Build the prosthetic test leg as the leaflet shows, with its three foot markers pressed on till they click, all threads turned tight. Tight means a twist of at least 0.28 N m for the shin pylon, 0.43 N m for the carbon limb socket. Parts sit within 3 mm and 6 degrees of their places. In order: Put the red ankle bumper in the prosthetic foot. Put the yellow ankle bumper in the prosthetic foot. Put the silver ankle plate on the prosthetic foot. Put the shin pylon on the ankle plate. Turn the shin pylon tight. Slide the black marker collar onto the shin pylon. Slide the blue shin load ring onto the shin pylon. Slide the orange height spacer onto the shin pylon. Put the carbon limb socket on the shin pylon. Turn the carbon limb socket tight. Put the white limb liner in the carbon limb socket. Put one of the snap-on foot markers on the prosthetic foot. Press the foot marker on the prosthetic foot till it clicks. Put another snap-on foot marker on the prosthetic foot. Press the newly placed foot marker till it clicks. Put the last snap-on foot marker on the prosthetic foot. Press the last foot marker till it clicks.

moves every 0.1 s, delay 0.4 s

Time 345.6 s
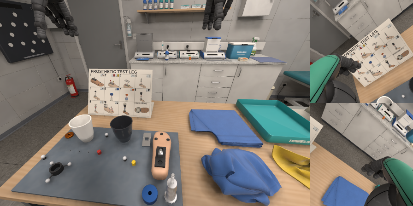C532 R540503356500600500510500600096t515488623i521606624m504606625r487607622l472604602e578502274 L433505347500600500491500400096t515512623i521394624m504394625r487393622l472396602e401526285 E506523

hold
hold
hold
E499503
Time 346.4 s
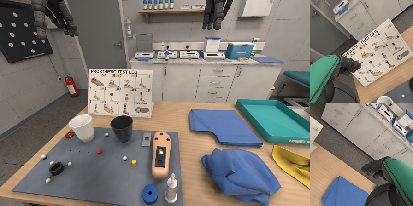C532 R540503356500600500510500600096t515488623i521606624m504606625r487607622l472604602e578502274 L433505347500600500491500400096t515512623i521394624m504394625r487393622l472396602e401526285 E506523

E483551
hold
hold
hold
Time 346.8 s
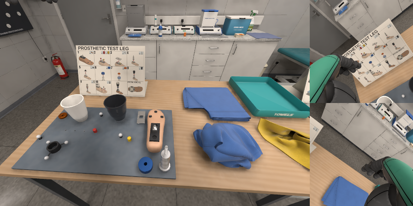C543 R532498359500600500504500600096t515488623i521606624m504606625r487607622l472604602e575497279 L426501344500600500497500400096t515512623i521394624m504394625r487393622l472396602e398521279 E503534

hold
hold
hold
hold
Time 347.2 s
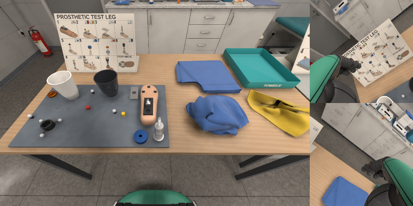C551 R526496362500600500499500600096t515488623i521606624m504606625r487607622l472604602e573495284 L421498342500600500501500400096t515512623i521394624m504394625r487393622l472396602e395518276 E500542

Li499500500m500505500r500501500
Li497500500m500529496r500518501l500505503
Li496500500m501553477r500547490l503533506
Li496500500m502551460r502562461l507560489
Li497500500m502529456r503542450l507556459
Lm501510473r501516459l502527455
Lr501502482
Lm500501497l501499493
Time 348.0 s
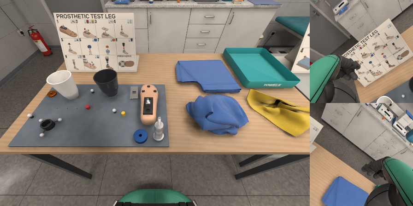C551 R526496362500600500499500600096t515488623i521606624m504606625r487607622l472604602e573495284 L421498342500600500501500400086t515512623i518395624m504427619r487417621l473407608e395518276 E500542

L500501499t500498501i500502501r500500498l501500496
L501508496500501501500t500493501i500507501e492504494
L501517492500503501500t500488501i500512501e484508486
L501529486501505502500t500486501i500513500e475513476
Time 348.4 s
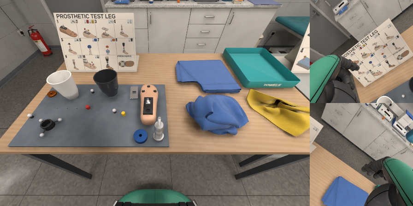C551 R526496362500600500499500600096t515488623i521606624m504606625r487607622l472604602e573495284 L421498342500600500501500400071t515512623i515396624m506457576r490460569l478461564e395518276 E500542

L501540482501506503500i500511500e472519470
L502545480500506503500i500512500
L503547479500507502500t500497498i500512500
L503548479500508502500t500492499i500512500
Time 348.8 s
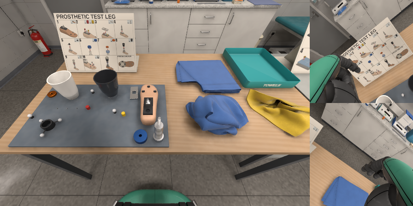C551 R526496362500600500499500600096t515488623i521606624m504606625r487607622l472604602e573495284 L421502340499600501499501400061t515507624i515404626m506457574r490460567l479461560e392520273 E500542

L503548480501508503500t500489500i500512500
L503549483501507503500t500488500i500505500
L502549486501507503500t500489500i500505500
L502550490500508503500t500490500
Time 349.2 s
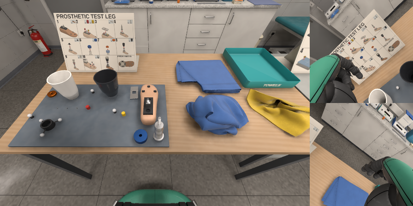C551 R526496362500600500499500600096t515488623i521606624m504606625r487607622l472604602e573495284 L422521333494600502490502401041t515495625i515420626m506457574r490460567l479461560e381529260 E500542

L503551493500508503500t500499500i500504499r500500499
L503551498501507503500t500489497i501515496m500500498r500500498l500500498
L503551501501507503500t499497500i499501500m500499500r501500500l501500500
L503551504501507503500t500494499i500503499r501500500
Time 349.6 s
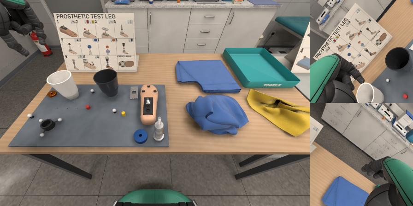C551 R526496362500600500499500600096t515488623i521606624m504606625r487607622l472604602e573495284 L423542326489599505479503402023t515481624i516430626m506457574r490460567l479461560e374534243 E500542

L503551507501507503500t501486497i501510497m500500498r500499498l500500498
L503550510502507504500t500501501i499496501m500500501r499500500l500500501
L503549511502507504500i499492502m500500501l500500501
L503548511501507503500
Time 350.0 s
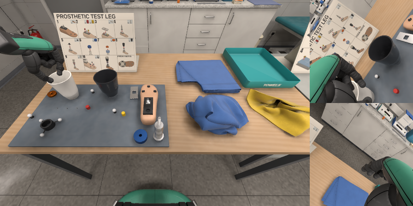C551 R526496362500600500499500600096t515488623i521606624m504606625r487607622l472604602e573495284 L424564325484599507468502405009t515472623i516440624m506457573r490460565l479461559e372534233 E500542

L502544511501506503500
L502534509502505502500
L501524506501504501500
L500512503
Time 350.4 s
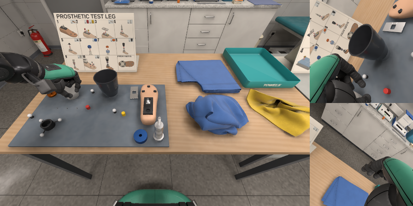C551 R526496362500600500499500600096t515488623i521606624m504606625r487607622l472604602e573495284 L425586329480597510458501409009t515470624i515437625m506456574r490460565l479461559e372537235 E500542

hold
L500500500
hold
hold
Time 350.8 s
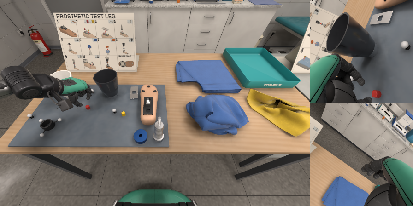C551 R526496362500600500499500600096t515488623i521606624m504606625r487607622l472604602e573495284 L425601332478597513451500413013t515474625i515433625m506456574r490460566l479461560e373542239 E500542

Rr500499500
Ri501500500m501500500r500482501l500495503
Ri502500500r501452490l503467506
Ri502500500m502500500r502438461l507440489
Rr502458450l507444459
Rr501485463l502473455
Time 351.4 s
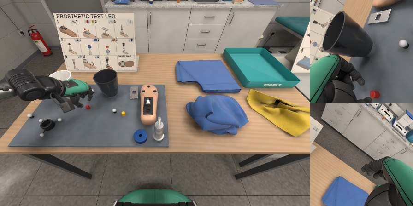C551 R526496362500600500499500600096t515488623i521606624m504606625r487606622l472604602e573495284 L425603333478597513450500413013t515474625i515433625m506456574r490460566l479461560e374543239 E500542

Rr501499482l501496474
Rl500501493
Rr500500495l501500498
Rr500500498 L499505501501500501500
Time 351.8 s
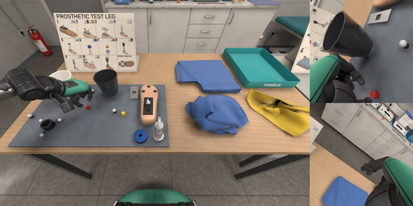C551 R526496362500600500499500600096t515488623i523605624m506606625r489541586l478543590e573495284 L425602333478597513450500413013t515474625i515433625m506456574r490460566l479461560e374543239 E500542

Rl501500498 L497511502
Rl500500498 L497515502
L497516502
L497516502
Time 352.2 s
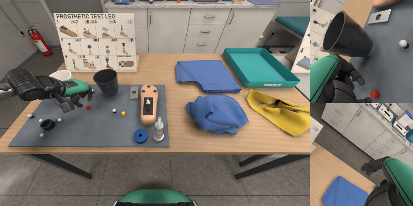C551 R526496362500600500499500600096t515488623i523606624m506606625r490540567l479539563e573495284 L425602333478597513450500413013t515474625i515433625m506456574r490460566l479461560e374543239 E500542

Rl500500499 L497513502
L498507501
hold
hold
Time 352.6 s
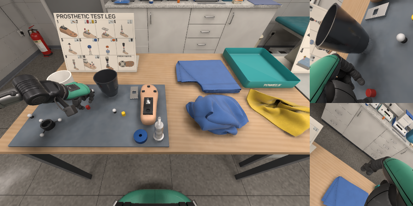C551 R526496362500600500499500600096t515488623i523606624m506606625r490540566l479539561e573495284 L424608334477596514450500413013t515474625i515433625m506456574r490460566l479461560e374544240 E500542

Lt500496500i500501500
Lt500493500i500504500
hold
Lt500494499i500504500
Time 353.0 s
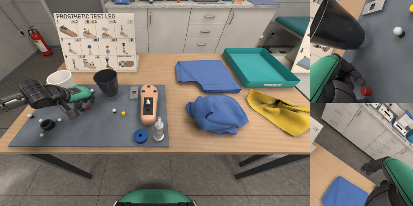C551 R526496362500600500499500600096t515488623i523606624m506606625r490540566l479539560e573495284 L423612334477596514450500413013t515474625i515433625m506456574r490460566l479461560e374546240 E500542

Lt500495500i500504500
Lt500498500i500505500
Lt501497499i501503499l500500499
Lt501493497i501506497m500500497r500500497l500500497
Li501505498l501500497
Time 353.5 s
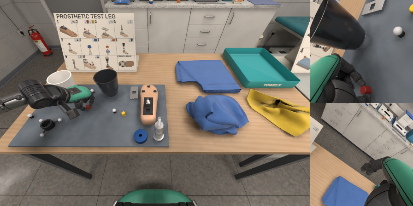C551 R526496362500600500499500600096t515488623i523606624m506606625r490540566l479539560e573495284 L423612334477596514450500413005t515467625i515437625m506456574r490460566l479461560e374546240 E500542

Lt501492498i501507498m500500497r500500497
Lt500492498m500500497r500500497l501499498
Lm500500497l500500498
Lm500500497r500500497l500500498
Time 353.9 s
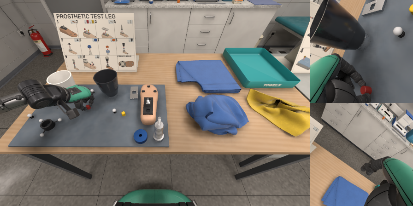C551 R526496362500600500499500600096t515488623i523606624m506606625r490540566l479539560e573495284 L423612334477596514450500413003t515466624i516439625m506456574r490460565l478461559e374546240 E500542

Rt500502501i500497501m500498500 L500498500t501493498m500500497r500499497l500499498
Rt500503501i500496501r500500499 L501490500
Rt500510503i500493502m500495501r500500498l500501498 L501480500500501500500m500500497l500499498
Rt500502501i500499500m500499500r500500499l501500500 L500470500500504500500
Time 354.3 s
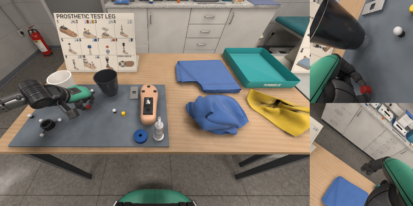C551 R526496362500600500499500600096t515488623i523606624m506606625r490540566l479539560e573495284 L423612334477596514450500413003t515465624i516438625m506456569r490460561l479460555e374546240 E500542

Rt500499500i501502500m500499500r500500501 L501464499500507500500r500499499
Rr500500501l500500501 L510462498500511500500
Ri500501500 L521465495500515500500
L535475492500517500500
